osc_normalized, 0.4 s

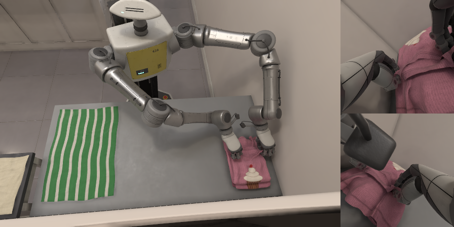R 719 262 849, 26 18 -95, 96 -9 25, 2, tips 18 46 129, 24 63 133, 6 67 133, -11 66 132. L 770 400 846, 25 11 -96, -97 5 -25, 2, tips 19 -49 128, 24 -67 133, 6 -68 132, -11 -71 131. Base. Camera 805 -199 1844, -40 21 -89, 41 91 3

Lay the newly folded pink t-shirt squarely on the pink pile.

[-0.018, 0.000, 0.003, 0.005, -0.038, 0.000, 1.00, 0.009, 0.018, -0.002, -0.001, -0.021, -0.005, 0.001, -0.018, -0.001, 0.000, -0.011, 0.000, -0.021, 0.000, -0.002, 0.005, -0.042, -0.001, 1.00, 0.003, 0.001, 0.004, 0.001, 0.019, 0.002, 0.001, 0.032, -0.001, 0.000, 0.031, 0.000, 0.000, 0.000, 0.000]
